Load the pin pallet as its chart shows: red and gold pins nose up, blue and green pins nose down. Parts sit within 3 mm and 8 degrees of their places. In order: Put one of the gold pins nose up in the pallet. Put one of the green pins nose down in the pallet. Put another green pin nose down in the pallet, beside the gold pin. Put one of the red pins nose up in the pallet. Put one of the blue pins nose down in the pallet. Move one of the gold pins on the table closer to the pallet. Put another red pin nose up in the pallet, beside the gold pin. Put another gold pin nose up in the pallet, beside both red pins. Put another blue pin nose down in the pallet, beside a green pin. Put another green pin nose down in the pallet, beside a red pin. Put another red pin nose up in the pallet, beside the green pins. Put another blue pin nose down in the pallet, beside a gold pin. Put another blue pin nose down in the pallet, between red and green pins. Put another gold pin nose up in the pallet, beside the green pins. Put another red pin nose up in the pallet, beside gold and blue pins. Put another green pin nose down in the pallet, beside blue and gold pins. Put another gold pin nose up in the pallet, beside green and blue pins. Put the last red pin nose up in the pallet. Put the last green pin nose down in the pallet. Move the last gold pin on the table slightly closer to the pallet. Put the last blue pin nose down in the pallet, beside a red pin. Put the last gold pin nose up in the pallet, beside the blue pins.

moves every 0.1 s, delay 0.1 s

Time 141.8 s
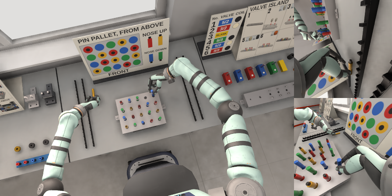C575 R509755327477570432417522551003t513527605i513549605m506537557e582701289 L432769324486564576402500482013t513479604i513443605m505464562e410723217

R503504498502500503500 L501506498t500495500i500503500
R502501498504500507500 L501503499
R503501497506500510500 L501501499t500495500i500503500
R505503496507500511500 L501499499t500496500i500503500
R505505496506500509500 Lt500495500i500504500
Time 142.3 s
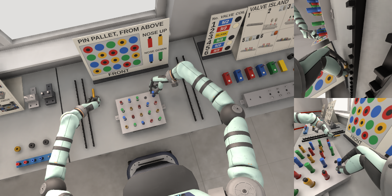C575 R511757326468571438415507552003t513527605i513549605m506537557e587706286 L432771324486564576402500482006t512473605i513445605m505464562e411724217

R504506497503500506500t501504499i500497499 Lt500495500i500504500
R502504498501500503500t500501500i500499500 Lt500495500i500504500
R500501499t500499500i500501500 Lt500499499i500501499
R500498500t500498500i500501500 Lt501495498i501505498m501500499
R501495500t500498500i500502500 L501498500i501506498m501500497
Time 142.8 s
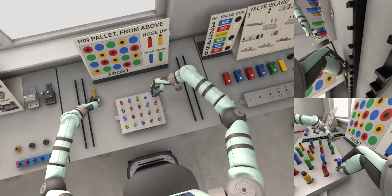C575 R511759326464571440415500552005t512526605i513550606m506537557e588709284 L432771324486564576402500482001t512470604i513447605m505463562e411724218

R503487502t500497500i500502500 L503493502t501497499i501504499
R504481504t500495500i499506500m500500501 L506487505m500500497
R504483503i499506500m500500502 L513481512499499501500m500500498
R503487500501500500500 L520477518497498500500m500500498
R504484498502500500500m500500502 L525478519493495500500
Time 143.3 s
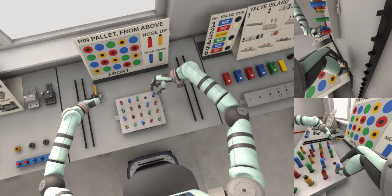C575 R513752327464572440415500552013t512521605i512556606m506537558e591705285 L437764329485566574402500480001t513470604i514448605m506463558e411720223

R508479496503500498500 L528480518488492499500
R515476494506500496500m500500502 L529481515485490498500
R522475492509500495500 L531482513482487497500
R526477489511500493500m499500502e535475495 L535482511478483495500t500496499
R529480488512499492500e534473493 L538482510475479493500t500495499i500504499m500500499
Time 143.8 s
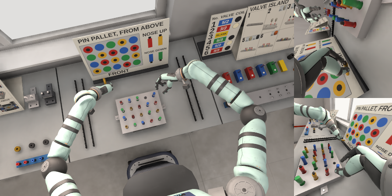C575 R522741325470582452415500553014t512521605i512557606m506537561e607695284 L453756337475585546409495460001t513470604i514448605m506463557e418709242

R531483488513499492500 L542483507472476489500i500505499
R531486488514500492500m500500501 L544485502470473486500t500494498i500506498m500500498
R531489488514500491500 L545487497470472483500t501494498
R531490487514499491500 L544490492472471480500m500499498
R531491487514499491500 L542493487474470477500i501505499
